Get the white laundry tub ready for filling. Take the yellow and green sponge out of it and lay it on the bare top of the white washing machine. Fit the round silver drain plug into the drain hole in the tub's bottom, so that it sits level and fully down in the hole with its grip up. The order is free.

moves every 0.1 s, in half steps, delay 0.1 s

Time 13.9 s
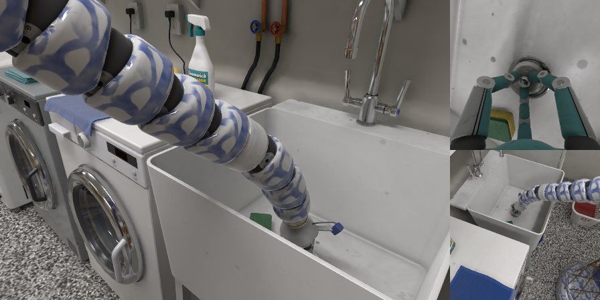C527 R552655404529593520433535435021t500481646i515509646m483508646e488545364

Rm493506501
Rm494506502
R496490500t500489500i511506500m483512501
R496474500t500477500i520512500m470520500
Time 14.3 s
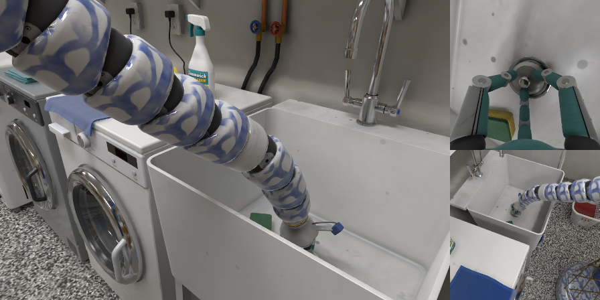C527 R552655404530593520433535435031t500476647i520512646m480510645e488545364

R496458500t500470500i526515500m459526497
R491444505499496498500m464523494e452494513
R486436515499492498500i512507500m491505499e451484523
R477432524501488497500m507495502e450478533
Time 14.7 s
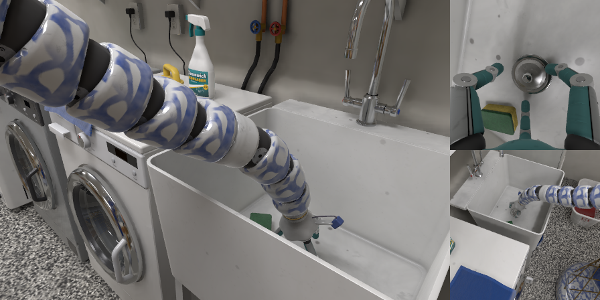C527 R551650405529593520433535434096t500448647i543525647m444534644e481546365

R467440539501478497500m512491504
R454452553501466497500m508494502
R444468564500458496500m504497501
R442476565500452496500
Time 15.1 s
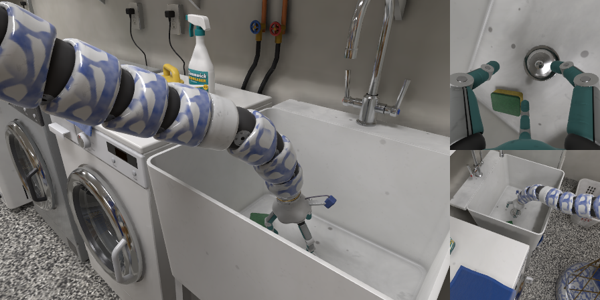C527 R546641411528593524442536427097t500444647i548528647m450529646e471543372

R440482568500450496500
R440484566500450496500
R439484571502452495500
R434488574502454495500
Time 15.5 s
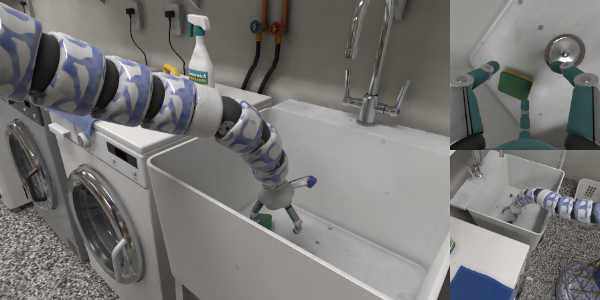C527 R537637422523592531465537414096t500444647i548528647m451528647e465541378

R441500563501464497500
R457510545501476497500
R477512524
R488506511500494500500
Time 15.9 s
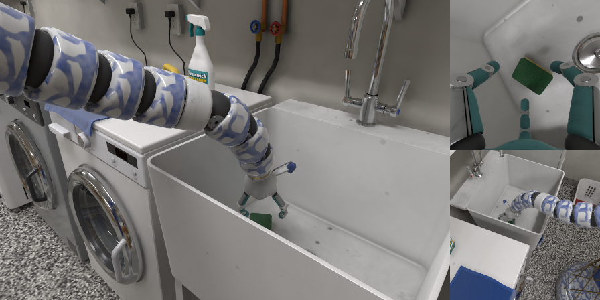C527 R527637433518592535486538409096t500444647i548528647m451528647e461540383

hold
hold
R499498498
hold
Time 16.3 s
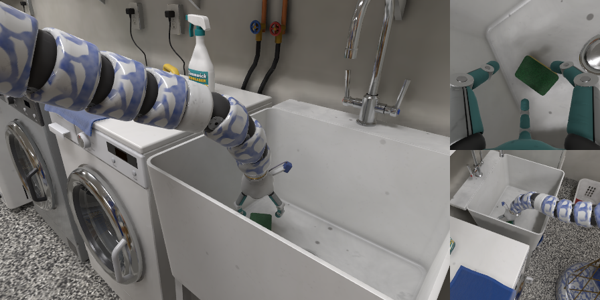C527 R526638435517592536488538408096t500444647i548528647m451528647e462540382

R499506498501500497500
R503522501502502495500
R504540503501502490500
R503556501501502490500e525536470
R498562501501500490500
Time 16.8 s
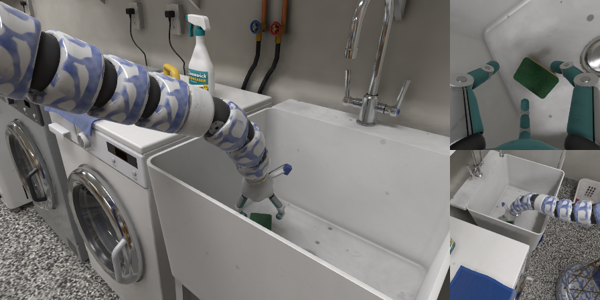C527 R527641435519591536488538408096t500444647i548528647m451528647e463542381

R503554498
R497544499
R500526496
hold
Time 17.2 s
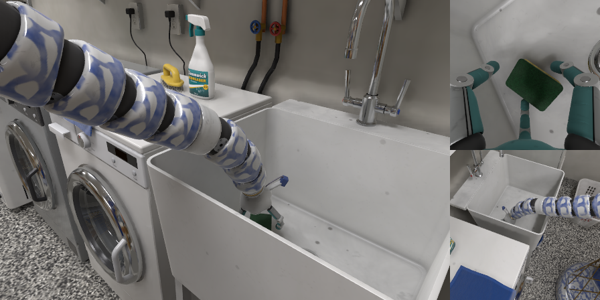C527 R527651435523590536490539408096t500444647i548528647m451528647e469547376

hold
R498498497t500506500i494497500m506497500
Rt500510500i490494500m510494500
Rt500510500i490494500m510494500
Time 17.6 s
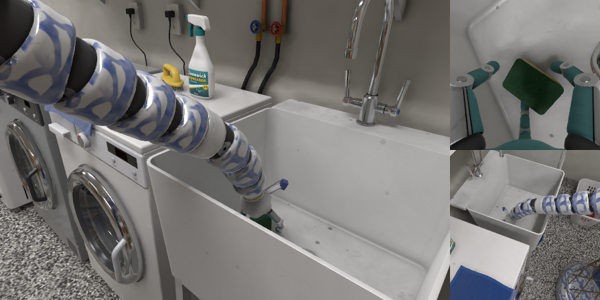C527 R527653435523590536490539409094t500445647i547527647m452527647e472547375

Rt500510500i490494500m510494500
Rt500511500i490494500m510494500
Rt500512500i490495500m510495500
Rt500503499i494497499m506497499
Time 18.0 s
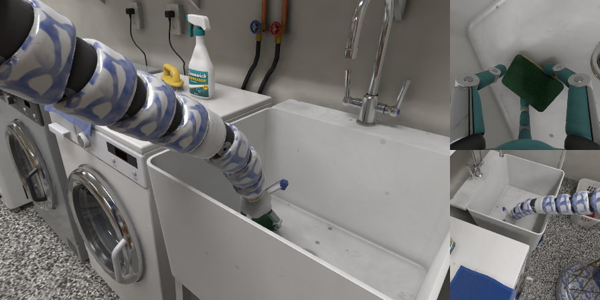C527 R527653435523590536490539409069t500458647i537521647m462521647e472547375

Rt500504500i494498500m506498500
Rt500502500i495499499m504499499
Rt500508499i490496498m510496498
Rt500502500i495498499m505499499
